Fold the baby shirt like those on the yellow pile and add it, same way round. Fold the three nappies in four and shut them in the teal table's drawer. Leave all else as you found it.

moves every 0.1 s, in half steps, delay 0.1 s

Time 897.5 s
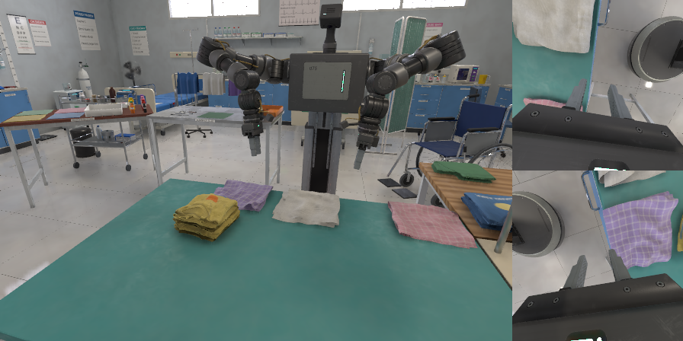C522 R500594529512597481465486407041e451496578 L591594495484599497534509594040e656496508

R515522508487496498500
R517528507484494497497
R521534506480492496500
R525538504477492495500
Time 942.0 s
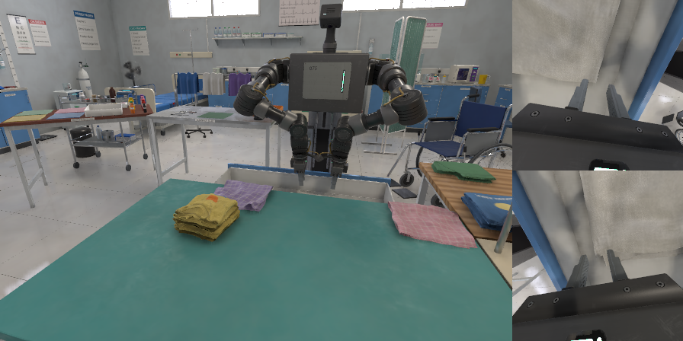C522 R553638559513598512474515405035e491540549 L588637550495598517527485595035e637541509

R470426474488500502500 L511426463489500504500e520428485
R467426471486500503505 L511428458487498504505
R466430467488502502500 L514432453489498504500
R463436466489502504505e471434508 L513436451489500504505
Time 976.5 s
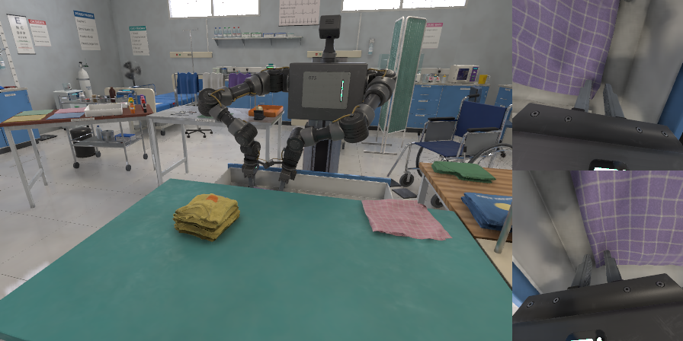C522 R495653576504599514473515405023e445549585 L530653567479595522529485595023e597565530

R503500516511500496500 L503500516513502502500
R503498509508500497500 L501498510509500501500
R502494506 L501494504
R500486500 L501486502501500502503
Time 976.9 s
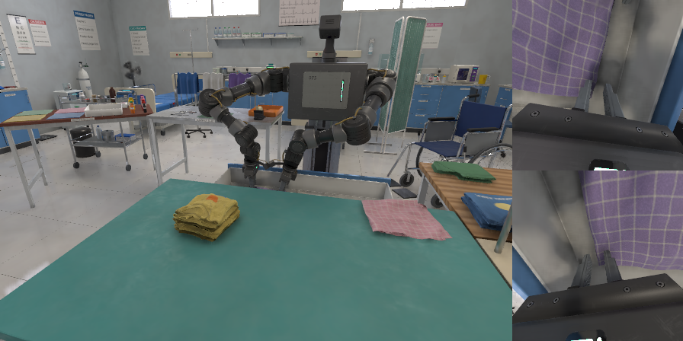C522 R496653579506598521474522406023e446549584 L530652570478593529529478593023e599567529

R499476498 L501476497499500503500
R499468496498500501503 L499468498
R499462498 L499462496499500503500
R501458496498500501500e492468501 L499458496
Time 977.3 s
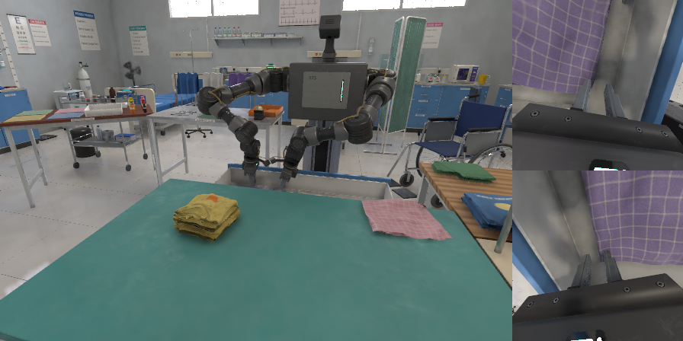C522 R496648579506598521473521406024e446547584 L530648569477593529529479593026e600566527

R500456494496500501500e493462498 L502456493496500501500
R499452490496500501500 L504450488494498500505
R497446484492500501500 L511444482491498499500
R498448482492500501500 L512446479491498499500
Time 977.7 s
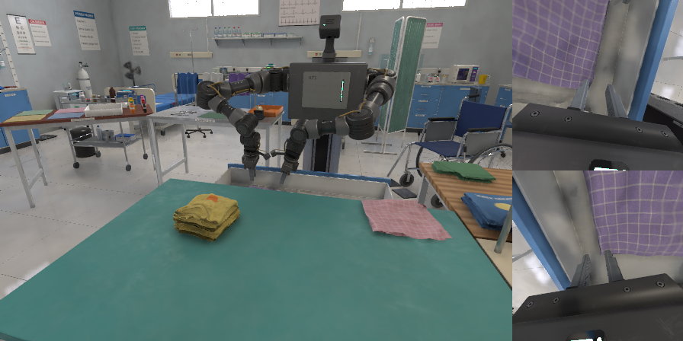C522 R496640577505598518473519406026e444541584 L531639568476594526529481594031e601561525

R497466486 L508466487
R500486494 L505486496
hold
hold
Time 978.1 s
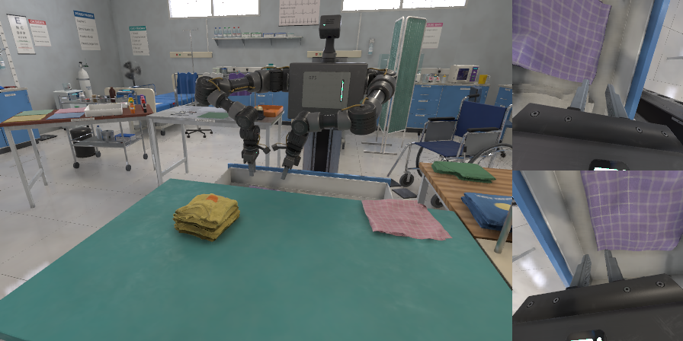C522 R495634575505599515473516405026e443536585 L532633565476594523528484595031e601555522

R500474487494500502503 L511472488494500500505
R497446473490500501505 L522444471489500499510e509444478
R497426461486500503500 L532424458485500499500e514426472
R497426459486500503500 L537426454484498497508
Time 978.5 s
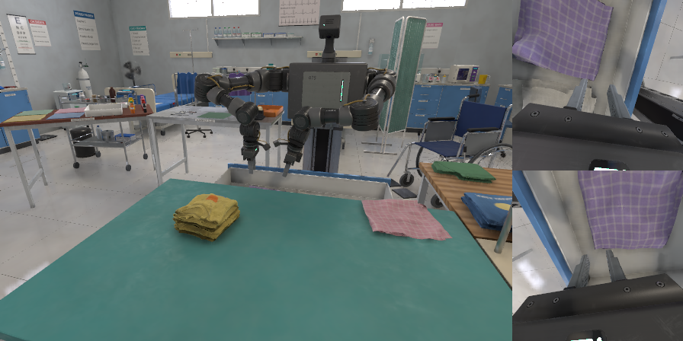C522 R495628572504599511473512404031e443533586 L534627562476595519528488595041e602551521

R498432456486500503500 L538434451484498495500e518424477
R495440455485500501503 L539440447484498495505e520414478
R497450454487500500500 L539454447488500496500e523426482
R498460456491500499500 L540466449492500496503e533446480
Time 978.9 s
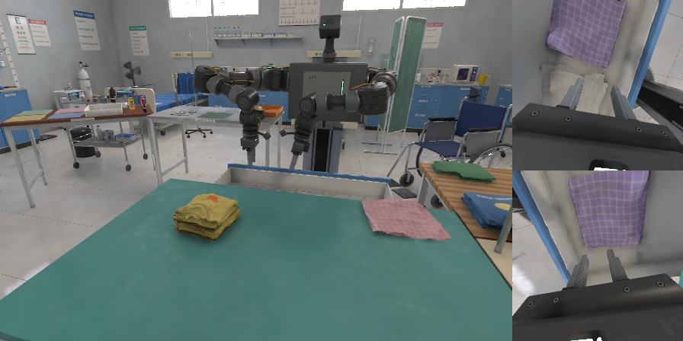C522 R494616564503600502473502404034e442524587 L542615553479597508527498596051e606537516

R504470454494500500500 L544478443494500496500e541468478
R509478451496500499500 L548488437496500495504e549478477
R514482447496500499500 L552488430496500495500e558482478
R521482442495500497504 L559492425496500495504e564482478
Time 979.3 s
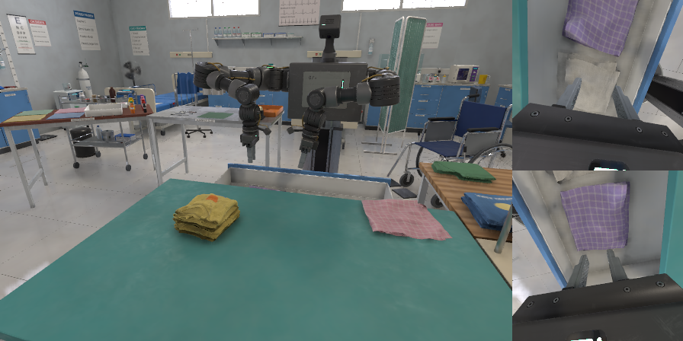C522 R495610555504600498473499404034e443519585 L550611542481598505527501596058e613529512

R526484439495500497500 L565492417496500493500
R531484435495500497506 L569492411497500492504
R536486431497500497500 L572492406498498494500
R540486430497500497500 L575494403498498494503e576476487
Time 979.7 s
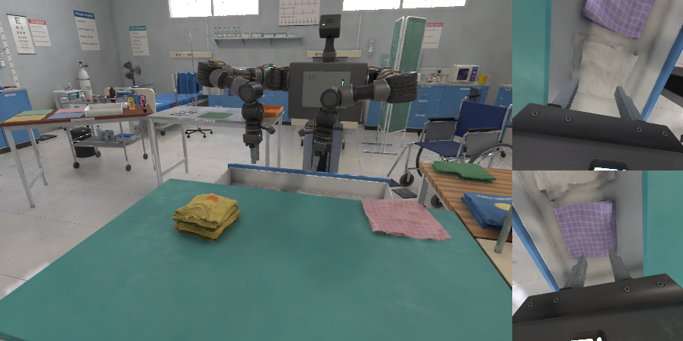C522 R500607544505600495473496404040e448517579 L562609526485599503527501596066e626525508

R543486428497500497500e543490454 L576494400496500495500e572470488
R544486430495500497500e540486457 L578492400496500495504
R544486430495500497500 L577492402496500495500
R545490432497500497504 L577496404498500494503
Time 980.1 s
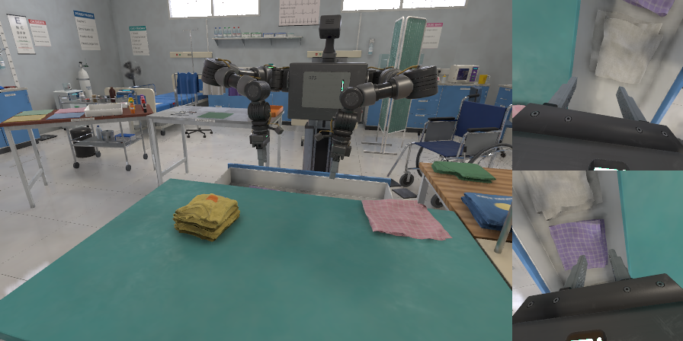C522 R508605530507599493473495404040e455515570 L576608508488599501527502596073e640521506

R545490432497500497500 L572496406496500495500
R542492437497500497500 L569496409496500495500
R540492442497500497500 L563496418496500495500
R535494448497500497500 L559496425499500496503
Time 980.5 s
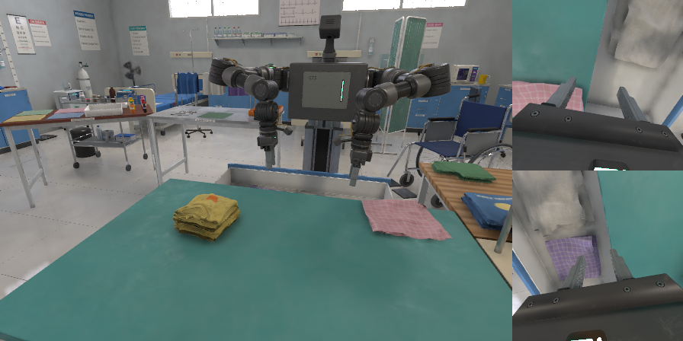C522 R516603518509599491473494404044e464515562 L590607490491600499527503596076e650519506

R533494453497500497500 L552496434499500496500
R529496461 L546498442
R523496469 L535498454e509492501
R518498477497500499500 L526500466497500499500e503490501
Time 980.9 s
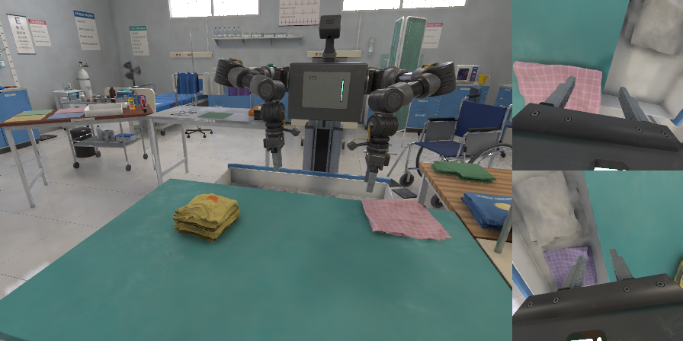C522 R522602510511599490473493404044e471515557 L599607478493600499527503596079e655519506

R510498486 L514498480e498494501
hold
hold
hold
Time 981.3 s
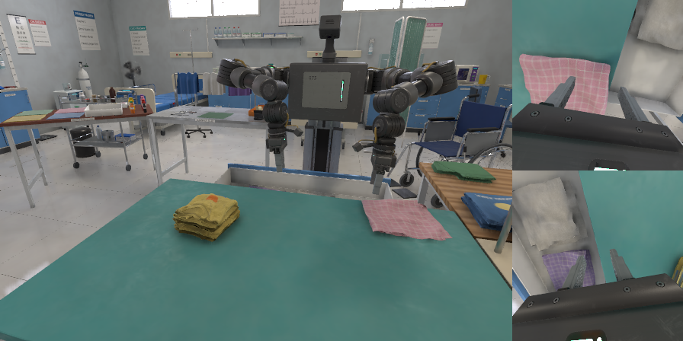C522 R524602507511599489473492404044e474516555 L602607475494600498527504596079e655517506

hold
hold
L499508492502498499500
L498518482504496499500
L499528471504492499500
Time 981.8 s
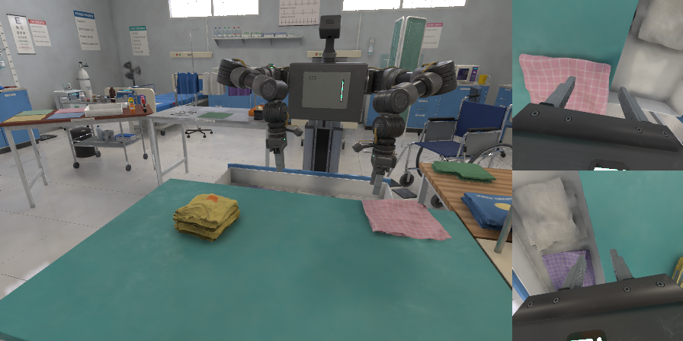C522 R524602507511599489473492404044e474515555 L602607474494600499527503596079e655518506

L499532465504492499500
L499536466504492499500
L499534473502492499500
L498534482502494499500
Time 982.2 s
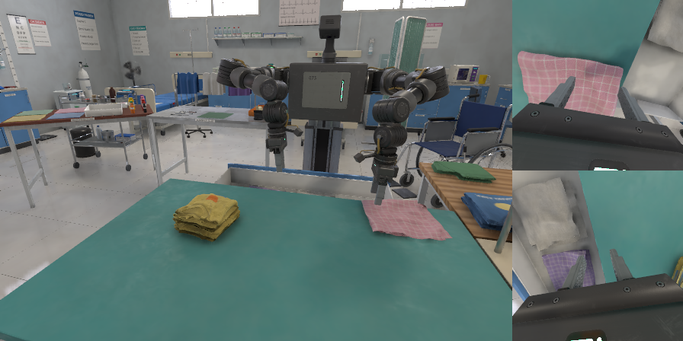C522 R523602507511599489473492404044e474515555 L601614468495600501522500598079e649522505

L500532487500494500500
L499532492500496500500
L500530494500496500500
L501526496500496500500
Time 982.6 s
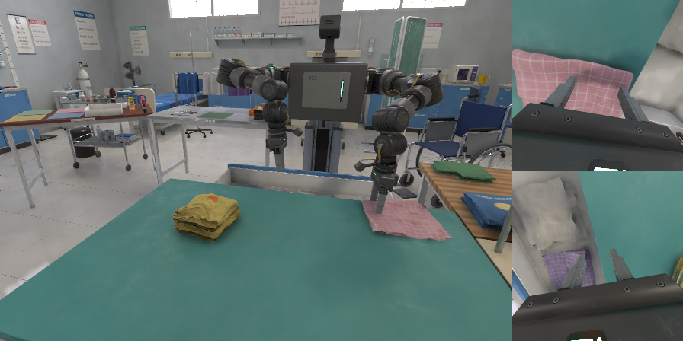C522 R523602507511599489473492404044e474515555 L601620466495600502518499598079e645527505

L501518497
L502510499
hold
L500502500
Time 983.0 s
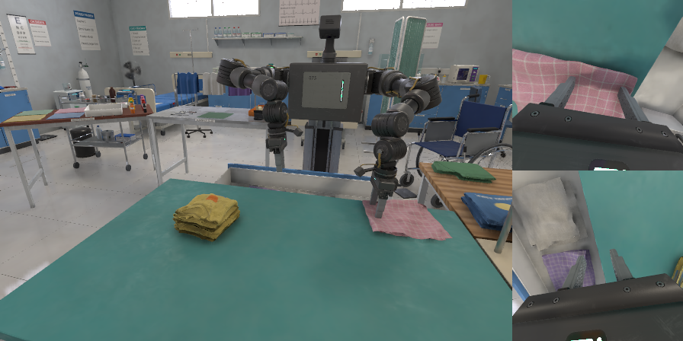C522 R523602507511599489473492404044e474515555 L601623465495600502517499599079e644530505

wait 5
L500502500
hold
L500504500
hold
hold
L500502500
L498502501
L496504501
L490504501
L482502504498502501500
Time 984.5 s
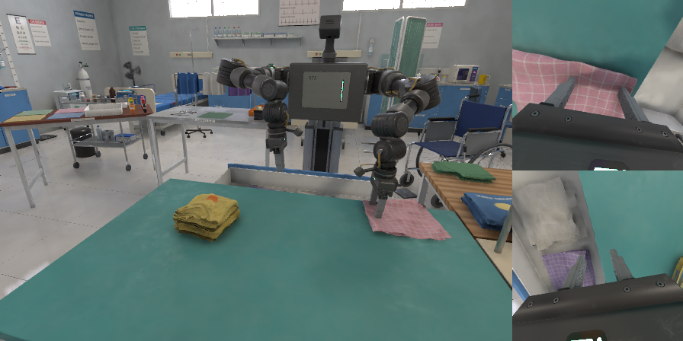C522 R524602507511599489473492404044e474516555 L601623465495600502517499599079e644530505

L474502505
L468502506500504500500
L467502507501504502500
L463502508
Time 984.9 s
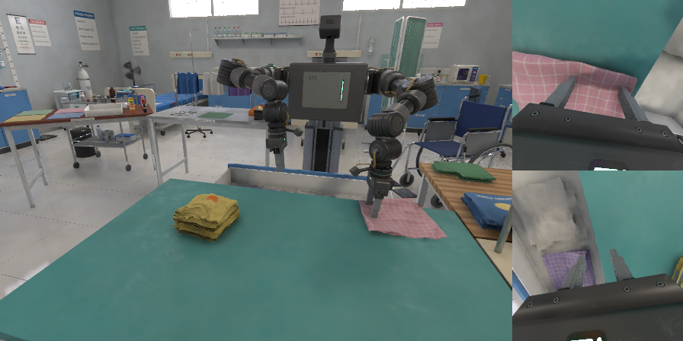C522 R524602507511599489473492404044e474516555 L597623466495600502518499598079e641530506

L463502508499502503500
L461502509501504502500
L461502509
L461502509501504502500
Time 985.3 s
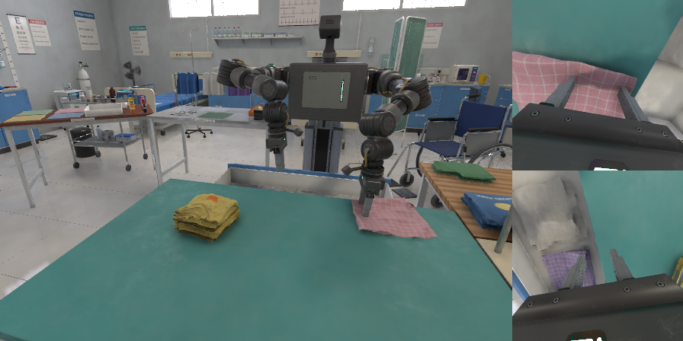C522 R524602507511599489473492404044e474515555 L591623467494600502520499598079e636531506

L465500508
L467500507499504503500
L465502508499504503500
L463502508499504503500
